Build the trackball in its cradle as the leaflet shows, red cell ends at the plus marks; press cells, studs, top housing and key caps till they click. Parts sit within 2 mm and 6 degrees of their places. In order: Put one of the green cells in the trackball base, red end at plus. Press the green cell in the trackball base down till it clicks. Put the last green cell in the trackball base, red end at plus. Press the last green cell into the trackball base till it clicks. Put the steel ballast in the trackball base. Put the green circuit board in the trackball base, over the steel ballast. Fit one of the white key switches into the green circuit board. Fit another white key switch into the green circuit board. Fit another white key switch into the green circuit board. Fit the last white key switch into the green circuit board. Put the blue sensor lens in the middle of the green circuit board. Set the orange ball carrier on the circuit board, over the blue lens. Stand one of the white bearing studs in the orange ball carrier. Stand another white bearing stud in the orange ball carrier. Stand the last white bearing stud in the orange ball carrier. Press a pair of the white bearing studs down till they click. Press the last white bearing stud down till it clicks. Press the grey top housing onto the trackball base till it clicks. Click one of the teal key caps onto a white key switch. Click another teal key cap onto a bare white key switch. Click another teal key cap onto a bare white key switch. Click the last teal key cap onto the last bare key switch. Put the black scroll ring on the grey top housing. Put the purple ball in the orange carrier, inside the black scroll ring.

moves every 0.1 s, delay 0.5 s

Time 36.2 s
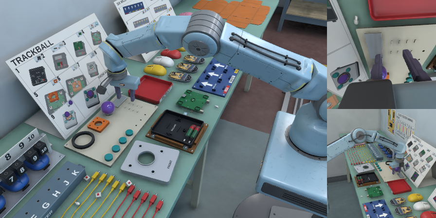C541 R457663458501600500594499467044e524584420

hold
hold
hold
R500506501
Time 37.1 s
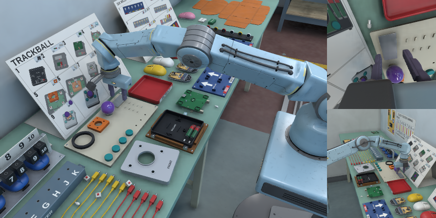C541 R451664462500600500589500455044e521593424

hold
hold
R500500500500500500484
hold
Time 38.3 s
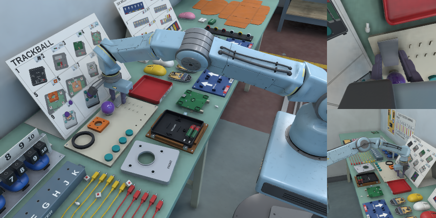C541 R452669462500600500590500456035e521596425

hold
R509492494
R518485487
R527484479
R533491477
R537494474
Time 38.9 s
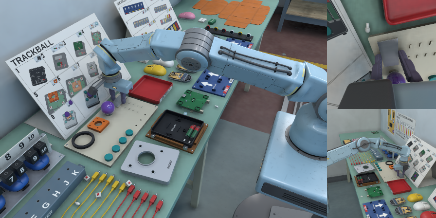C541 R452670462500600500590500456035e521596425

R542493470
R547493467
R549493466
R550493465
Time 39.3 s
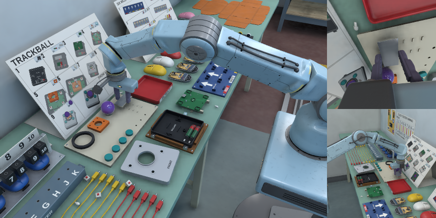C541 R459665457500600500590500456035e524582418

R551493465
R547496467
R535505476
R520512486
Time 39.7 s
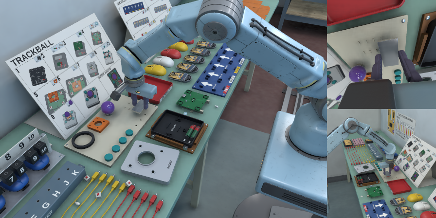C541 R477662444499600500590501456035e532563407

R509511494
R502505498
hold
R499501501
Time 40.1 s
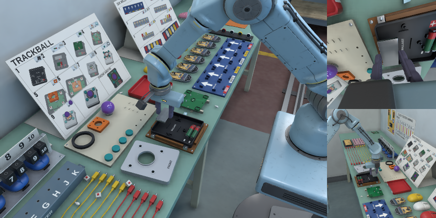C541 R498660429500600500590501456035e544548398

hold
R500500500
hold
hold
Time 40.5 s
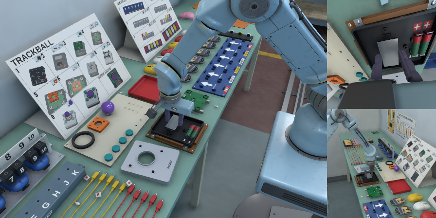C541 R504664425500600500590500456035e545548397

R500500500
R500502500
R500503500
R500504500
R500505500
R500505499499501500500
R500505499
